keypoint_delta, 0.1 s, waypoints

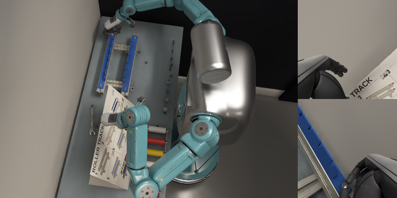R -146 1506 1096, 0 100 -1, -98 0 -21, 6, tips 18 31 106, 18 60 108, 6 44 65. L -97 1223 439, 0 100 0, 99 0 -14, 96, tips 15 12 123, 21 -106 124, 4 -106 125. Base. Camera 2365, 4 91 42, 100 -4 0

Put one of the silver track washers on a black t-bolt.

R500500500504500501496500499t500496501i500503500m500500501 L500500500 B500500500
